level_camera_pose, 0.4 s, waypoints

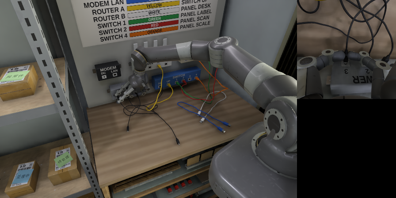R -97 641 912, -16 98 13, -90 -9 -42, 5, tips 0 -16 157, 30 126 155, 0 12 159, -30 125 157. Base. Camera 711, -2 59 81, 100 4 0
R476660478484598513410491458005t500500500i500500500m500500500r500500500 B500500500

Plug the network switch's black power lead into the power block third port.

R475660480480595522410491457000t500519488m500471478r500501499
